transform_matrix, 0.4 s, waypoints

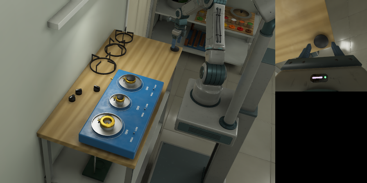R 320 -477 50, 0 0 -100, -27 -96 0, 70. Base. Camera 142 1412 1246, 15 -74 -66, -95 -29 11
matrix: 0.963 -0.268 0.001 0.320 -0.268 -0.963 0.000 -0.477 0.001 0.000 -1.000 0.050; gripper: 0.070
base: 0.000 0.000 0.000

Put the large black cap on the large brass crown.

matrix: 0.963 -0.268 0.001 0.320 -0.268 -0.963 -0.001 -0.477 0.002 0.001 -1.000 0.019
